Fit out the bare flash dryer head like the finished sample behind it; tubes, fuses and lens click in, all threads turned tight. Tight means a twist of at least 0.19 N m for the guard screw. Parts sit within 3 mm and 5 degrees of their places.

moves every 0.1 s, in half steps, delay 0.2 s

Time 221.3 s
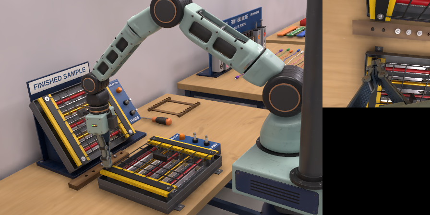C522 R438661537500600500546500589000e499536505

R496512498500608500500
R494512499500608500500
R494512499500608500500
R494512499500606500500
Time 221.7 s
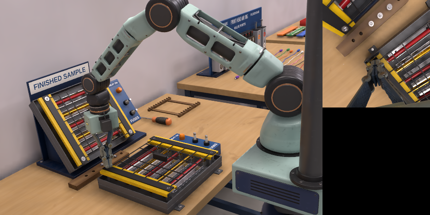C522 R438661537500600500595500531000e496537499

R494512499500608500500
R496512498500606500500
R496512498500608500500
R496512498500608500500
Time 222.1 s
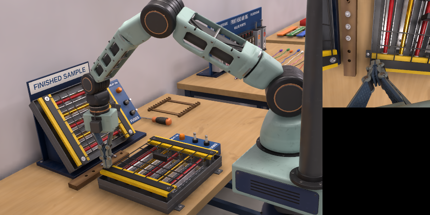C522 R438661537500600500589500455000e494539492

R496512498500608500500
R497512499500606500500
R497512499499606498500
R496512500501606497500e481530465
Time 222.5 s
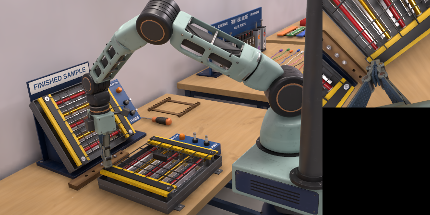C522 R438661537499600500531500405000e491542486

R497514499501608497500e481530462
R497514499502598499500
R497514499500564500500
hold
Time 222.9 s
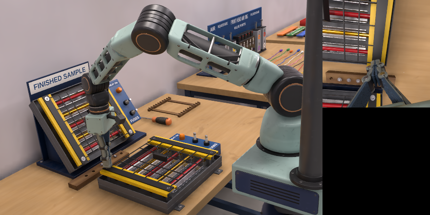C522 R438661537500600500456500410000e488546480

hold
hold
R498502501500500500500
hold
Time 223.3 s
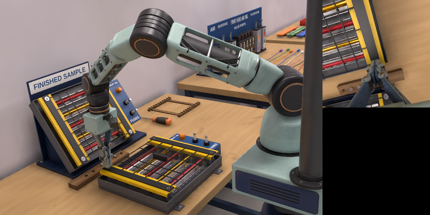C522 R438661537500600500440500420000e488547479

hold
hold
hold
R497498499500494500510
R497496499500480500507
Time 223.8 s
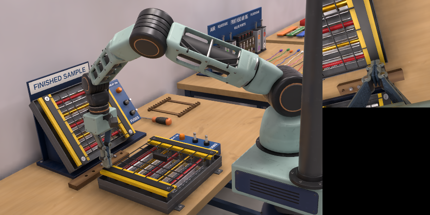C522 R438661537500600500441500419000e488547479

R499496498500450500500
R500498500501422502500
R498500501501410502500
R498500501500406500500
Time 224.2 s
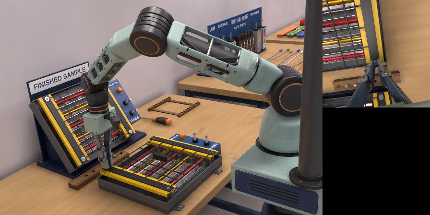C522 R438661537500600500464500407013e489545481

R500500500500404500500
R500500500501410502500
R500508500501438502500
R500516500500474500487
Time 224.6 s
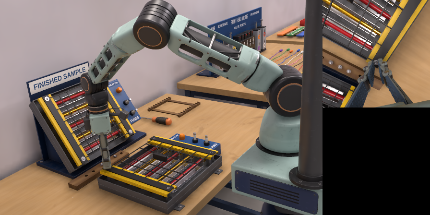C522 R438661537500600500533500406013e491541487

R500514500499532498500
R500512500499584498500
R500512500500606500500
R500512500500612500500
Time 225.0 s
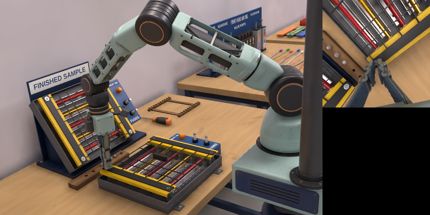C522 R438661537500600500534500406009e490543486

R502512499499614498500
R502510499499606498500
R502510496499566498500
R502510496499528498500
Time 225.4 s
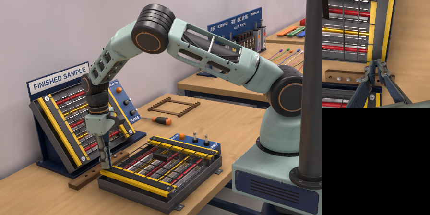C522 R438661537500600500456500410008e488546480

hold
hold
R501506494499502498510
R501500494499502498505
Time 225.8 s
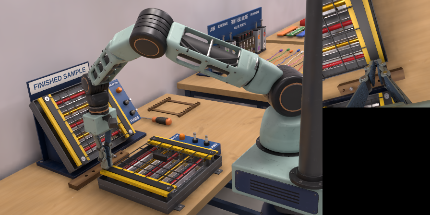C522 R438661537500600500439500421008e488547480

R502492496
R502484499
R500476500e505492492
R500476500500492500500e505490492
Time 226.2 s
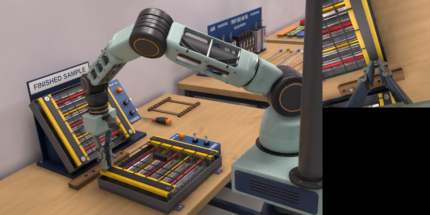C522 R438660537500600500439500421013e488546479

R500484500500456500500
R500494500500416500500
R498498501499398503500
R498498501499396503500
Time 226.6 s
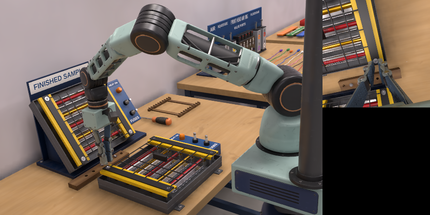C522 R438656537500600500458500409013e490543480

R500498500500392500500
R500500500500394500500
R500500500500394500500
R500498500500394500500
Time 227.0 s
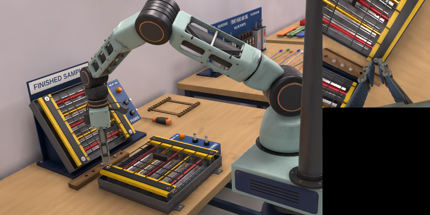C522 R438656537500600500535500406013e493539486

R500498500501394502500
R500500500501392502500
R500498500500394500500
R500500500499402498500
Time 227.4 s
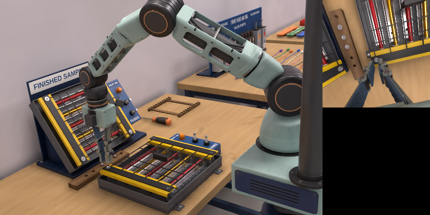C522 R438656536500600500592500460013e496535493

R500500500500440500500
R500500500498478501500
hold
hold
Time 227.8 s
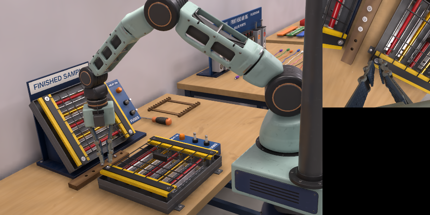C522 R438656536500600500599500517013e498534497

R499498514500494500500
R498494532500484500500
R499496548500476500500
R499502555500470500500
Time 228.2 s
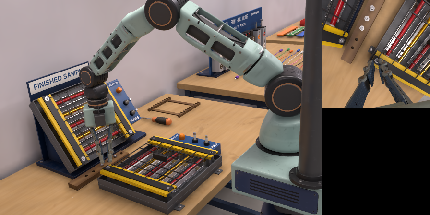C522 R438655539500600500598500520013e498535499

R501506558500466500500
R501508556500466500500
R501510558501466502500
R502514557501466502500
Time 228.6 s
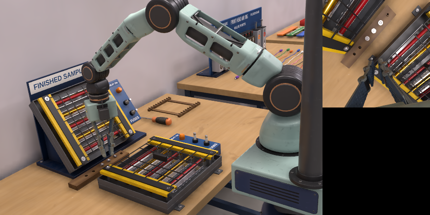C522 R438656550500600500591500542013e498539508

R504518561500466500500
R502520564500466500500
R501522570501468502500
R501522567501470502500
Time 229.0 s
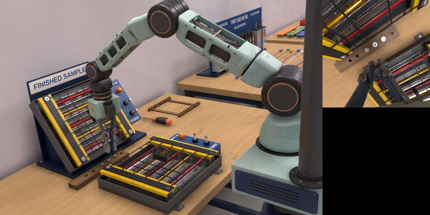C522 R438660565501600499575500567013e499546518

R500520554501476502500
R499516533502486499500
R498508515502494499500
hold
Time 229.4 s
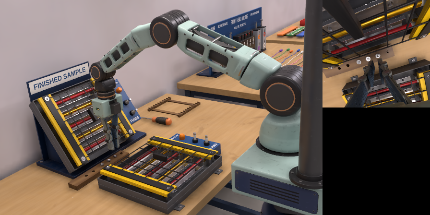C522 R439664576500600500562500578013e499555526

R500500500501500502500
hold
hold
R497524499
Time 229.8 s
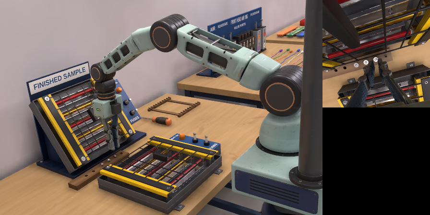C522 R438664577500600500561500579013e499555526

R497546499
R497548499
R498528501
R500512500
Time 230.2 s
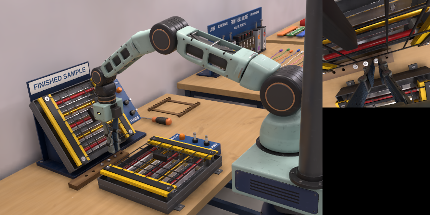C522 R438671577500600500561500579013e498560527

R500504500
hold
R500504500500500500494
R500506500500500500494
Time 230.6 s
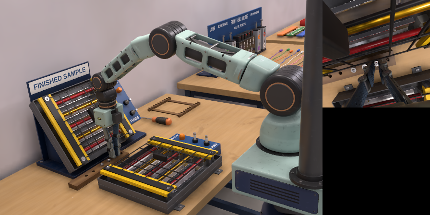C522 R438673577500600500561500579013e497561527

R500506500500500500494
hold
hold
R500484500
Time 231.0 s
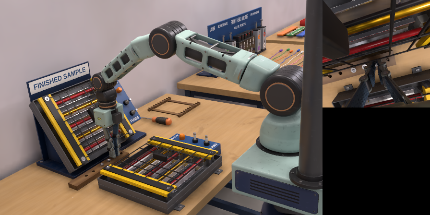C522 R438673577500600501561500579008e497561527

R506462499500496500500
R529438494500484500500
R555430487499472498500e537414484
R576432482499466498500e546406483
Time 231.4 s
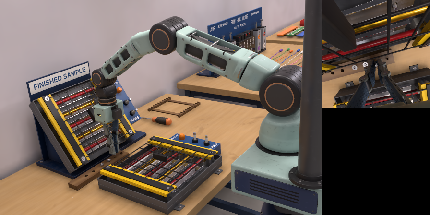C522 R440666576500600501557500582008e500553526

R583444475499464498500e555410483
R587456470499462498500e558418483
R594464466498460497500
R599476462498462497500
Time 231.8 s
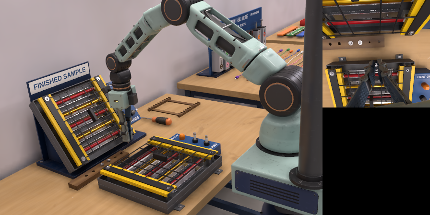C522 R457653571499600501533499594008e512533521

R602486460499462498500
R602494460499462498500
R603500465499464498500
R604506467499464498500
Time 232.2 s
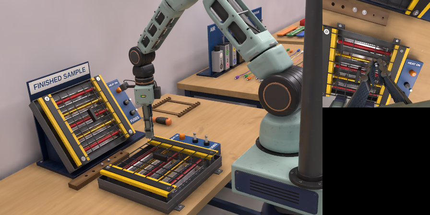C522 R480649563500600501504499600008e526519517

R605510468498464497500
R606512470498464497500
R605514473499464498500
R606516477500464500500
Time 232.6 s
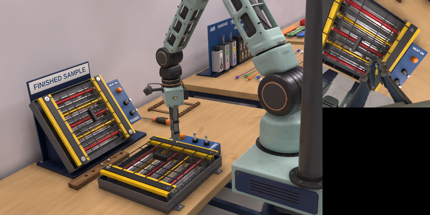C522 R502651556500600500477500597008e539512515

R598516480499466498500
R579516484499472498500
R550514490499482498500
R526508496
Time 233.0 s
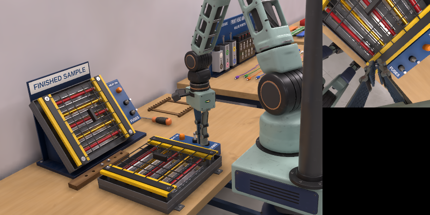C522 R523654551500600500454500589008e549508515

hold
hold
R498500501500500500500
hold
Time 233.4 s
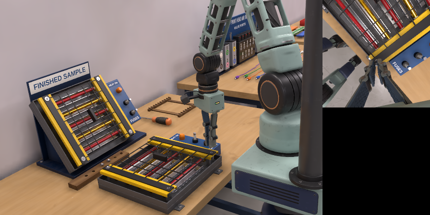C522 R526655551501600500451501587008e550508515

R501502502
R501510502
R502520503
R501520502
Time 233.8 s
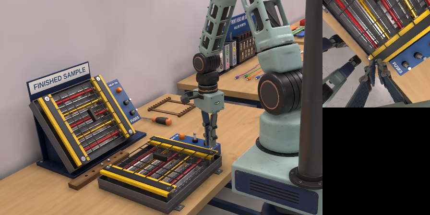C522 R526656551501600500451501587008e550509516

R500514500
R500512500
R500512500
hold
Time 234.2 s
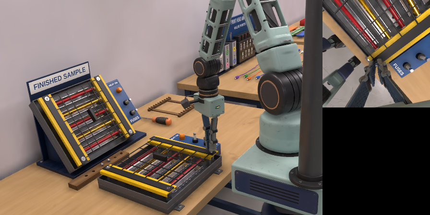C522 R527660551501600500451501587008e548511519

hold
R501506502501512502500
R500510500501532502500
R500510500500564500500
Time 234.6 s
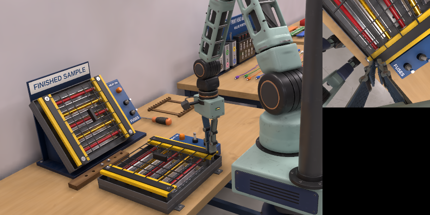C522 R526661551500600500454500589008e548511520

R500510500500592500500
R500510500498606501500
R500510500498608501500
R500510500499608498500
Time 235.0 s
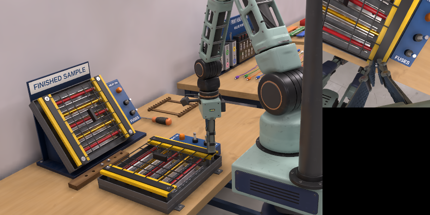C522 R527661551499600500513500599008e544511518

R499510498499608498500
R499510498499608498500
R499510498498610501500e460510489
R499510498498612501500e460510489
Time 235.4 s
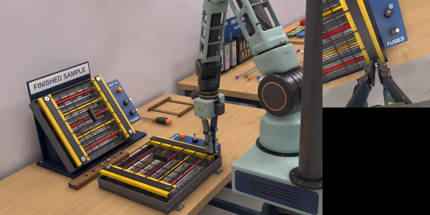C522 R527661551500600500580500560008e538511514

R497510499499610498500e462512488
R496510498499610498500e464514487
R496510498500610500500e464514487
R496510498498608501500
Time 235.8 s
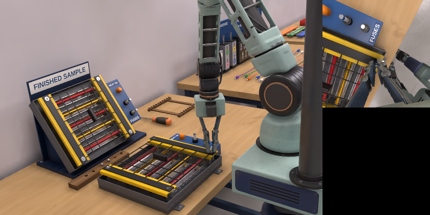C522 R527661551500600500598500482008e531513510

R496510498497610499500
R496512498497610499500
R496512498500608500500
R496512498500610500500
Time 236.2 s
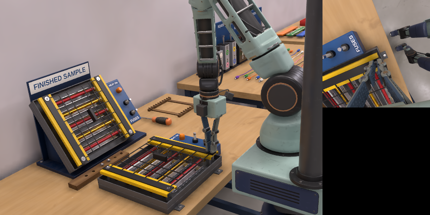C522 R527661552500600500555500416008e523515506

R496512498497610499500
R496512498497608499500
R496512498499612498500
R496512498499610498500e454532479
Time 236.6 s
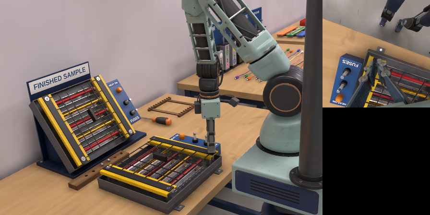C522 R527661552500600500477500403008e516518502

R496512498499600498500e456532482
R496512498500564500500e471522492
hold
hold
